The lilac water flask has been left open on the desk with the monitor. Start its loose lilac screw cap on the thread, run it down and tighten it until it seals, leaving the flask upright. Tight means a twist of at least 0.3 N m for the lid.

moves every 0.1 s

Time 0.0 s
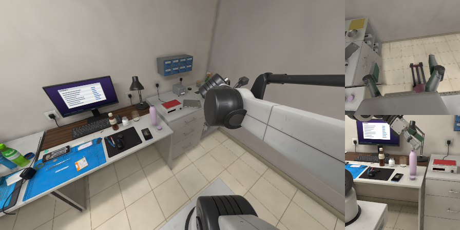C538 R575581358565564541556496417126e539508210

hold
R498502502
R494506505499498501500
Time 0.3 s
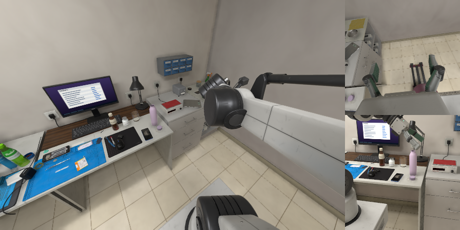C538 R575581358565564541556496417126e539508210

R487514512498496503500
R479523520496494505500
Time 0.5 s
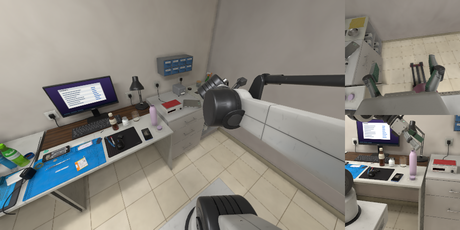C538 R574582359564564541557496418126e539507212

R470531528495492507500
R463538534494490508500
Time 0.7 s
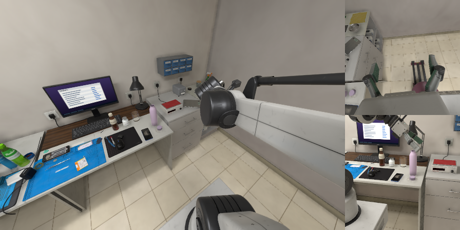C538 R571586362561567542560495420126e540504218

R460542537494488509500
R458544538494487509500
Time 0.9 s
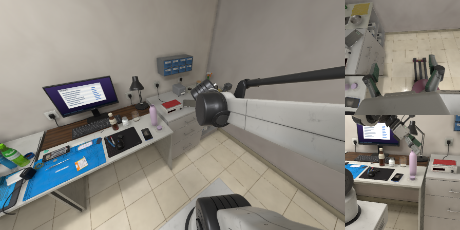C538 R563594369555572543566496425126e541501227

R457544539495487510500
R457544539495487510500
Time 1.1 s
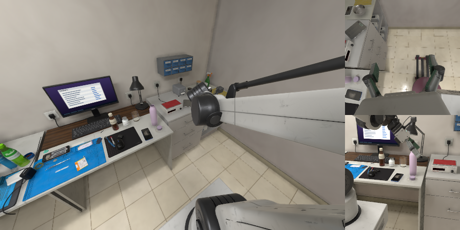C538 R558599374550575544570496428126e541497237

R457544539496486510500
R457544539496486509500
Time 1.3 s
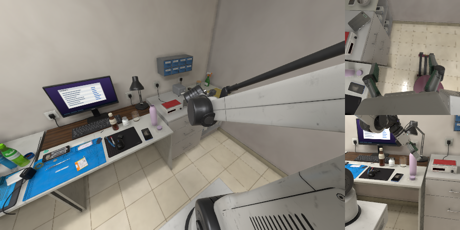C538 R549608382541579546576499435126e539495249

R457544539497486509500
R457544539497486509500
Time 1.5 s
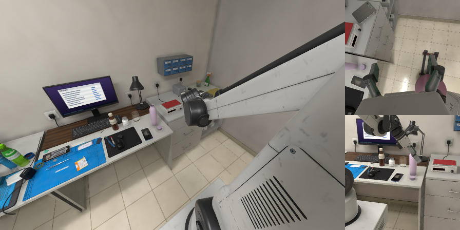C538 R542616388533581547581501441126e538494260

R457544539497486510500
R457544538498486509479
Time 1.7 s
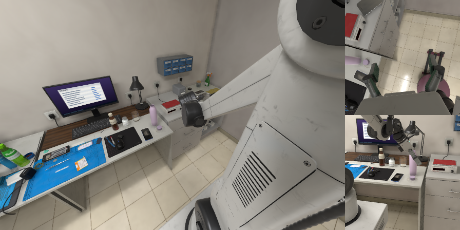C538 R535623395526584549585504448126e536494272

R457544538498486509500
R457543539499485509500
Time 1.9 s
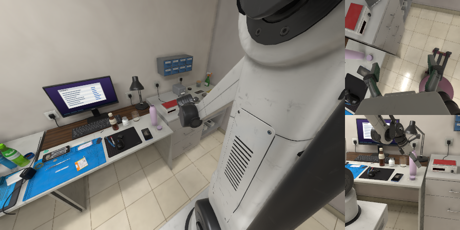C538 R528630401518585549589508454118e534496283

R458543539499485508500
R458543539499486507500
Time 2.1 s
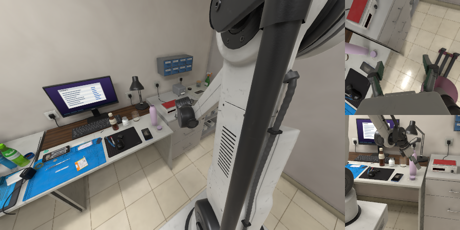C538 R522637407510586550592512462105e531498295

R458543539499486506500
R457543539499487505500
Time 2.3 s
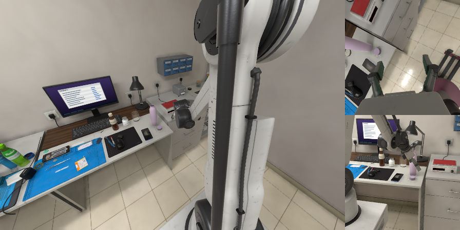C538 R515644414503586550594514469105e529502306

R457543538498487504500
R457543538498487503500
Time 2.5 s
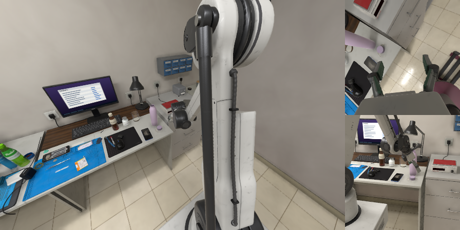C538 R508651420498587550596516476105e526507316

R458543539497487502500
R458543539497488501500
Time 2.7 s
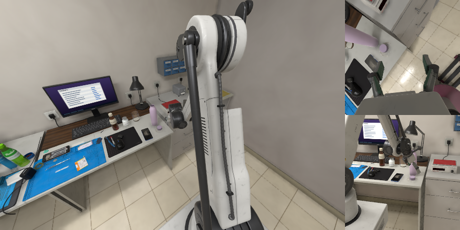C538 R501658426493587548597517483105e522513325

R457542539496488499500
R457542539496488498500
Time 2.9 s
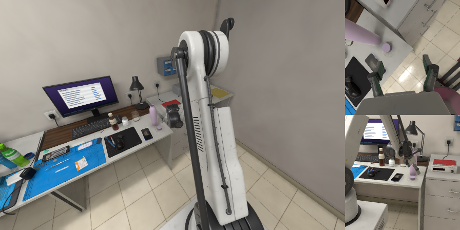C538 R494665433490588546598517489105e519519333

R459540537496488498500
R463538534496489498500
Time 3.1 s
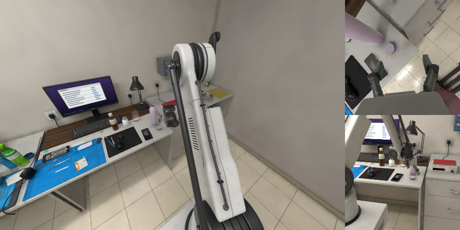C538 R487672439488590543599515495105e515526340

R470531528497492498500
R478522520497494498500
